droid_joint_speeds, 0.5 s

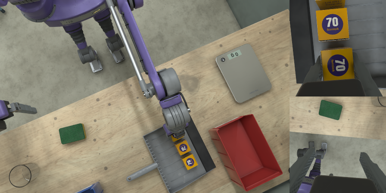R joints 11 27 45 2 82 -11, 485 -269 321, 0 0 -100, 0 -100 0, 80. L joints -3 52 80 -2 65 4, 731 145 38, 30 1 -95, 2 -100 0, 44. Torso joints 285. Camera 653 32 972, -12 7 -99, 41 91 1

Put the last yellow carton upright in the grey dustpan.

[0.00, 0.00, 0.00, 0.00, 0.00, 0.00, 0.00, 0.00, 0.00, 0.05, 0.00, 0.00, 0.00, 0.26, 0.000]
